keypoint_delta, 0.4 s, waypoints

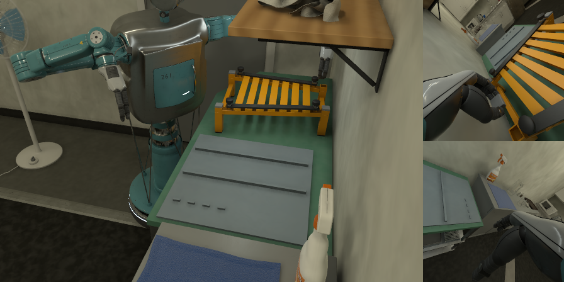R -295 590 1051, 0 100 0, 39 0 -92, 96, tips 15 -12 123, 21 106 124, 4 106 125. L 462 655 1450, 0 100 0, 22 0 98, 24, tips 15 -27 124, 24 -66 125, 6 -66 125. Base. Camera 852, 0 57 82, 100 1 0

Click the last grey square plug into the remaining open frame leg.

R500499500i500500500 L529525539497501485504501514t504472489i498514495m499513495 B500500500
